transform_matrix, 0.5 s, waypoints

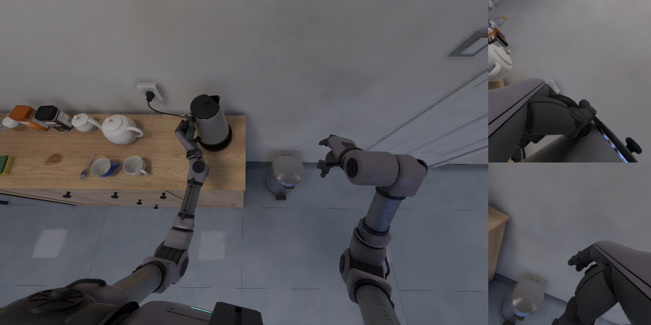R 494 -210 254, 0 0 -100, 100 0 0, 96, tips 15 -12 123, 26 105 124, 5 106 125, -16 106 122, -40 102 103. L 598 306 199, 98 -12 15, -9 -98 -17, 0, tips 54 -57 103, 21 -41 67, 5 -40 63, -11 -37 58, -27 -35 55. Base. Camera 215 11 801, 36 7 -93, 20 -98 0
right matrix: 0.000 1.000 -0.001 0.494 1.000 0.000 0.000 -0.210 0.000 -0.001 -1.000 0.254; gripper: 0.096; thumb: 0.015 -0.012 0.123; index: 0.026 0.105 0.124; middle: 0.005 0.106 0.125; ring: -0.016 0.106 0.122; little: -0.040 0.102 0.103
left matrix: -0.163 -0.093 0.982 0.598 -0.158 -0.980 -0.119 0.306 0.974 -0.175 0.145 0.199; gripper: 0.000; thumb: 0.054 -0.057 0.103; index: 0.021 -0.041 0.067; middle: 0.005 -0.040 0.063; ring: -0.011 -0.037 0.058; little: -0.027 -0.035 0.055
base: 0.000 0.000 0.000

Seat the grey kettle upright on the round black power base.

right matrix: 0.000 1.000 0.000 0.495 1.000 0.000 0.000 -0.209 0.000 0.000 -1.000 0.255
left matrix: -0.167 -0.092 0.982 0.598 -0.141 -0.983 -0.116 0.304 0.976 -0.158 0.151 0.182; thumb: 0.030 -0.081 0.088; index: 0.022 -0.045 0.052; middle: 0.005 -0.047 0.061; ring: -0.012 -0.045 0.056; little: -0.028 -0.041 0.048
